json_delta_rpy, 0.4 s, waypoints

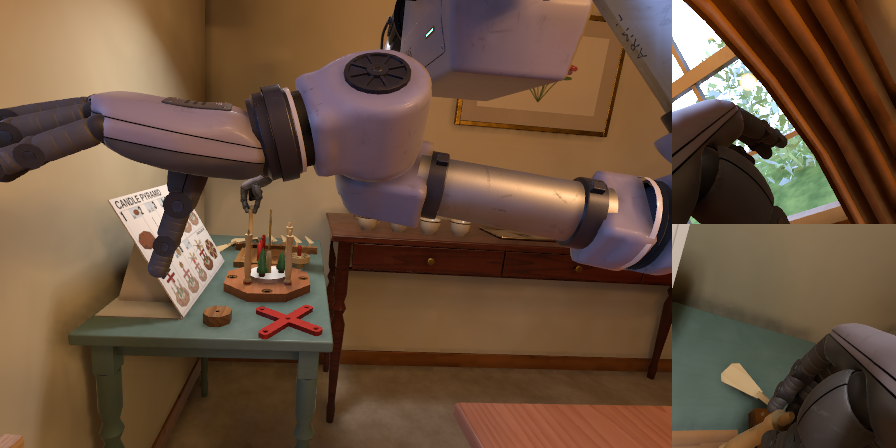R 457 -709 171, 0 0 -100, 88 -48 0, 12, tips 15 30 124, 21 57 126, 5 56 125, -11 40 60, -27 38 56. L 388 334 342, 61 -1 -79, -77 -26 -58, 96, tips 15 12 123, 26 -105 124, 5 -106 125, -16 -106 122, -40 -102 103. Base. Camera 225 601 406, -6 -98 -20, -100 4 7

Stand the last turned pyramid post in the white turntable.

{"right": {"position": {"x": -8.6, "y": 58.6, "z": 21.5}, "rotation": {"roll": -0.3, "pitch": 0.1, "yaw": 0.1}, "grip": 0.00, "thumb": {"thumb_x": 1.9, "thumb_y": 15.6, "thumb_z": -4.0}, "index": {"index_x": -1.0, "index_y": -7.5, "index_z": -2.7}, "middle": {"middle_x": 0.0, "middle_y": -5.0, "middle_z": -2.1}, "ring": {"ring_x": -0.1, "ring_y": 1.4, "ring_z": -4.0}, "little": {"little_x": 0.0, "little_y": 1.0, "little_z": -3.4}}, "left": {"position": {"x": 0.3, "y": -0.4, "z": -0.1}}, "base": {"forward": 0.0, "left": 0.4, "turn_left": 0.0}}
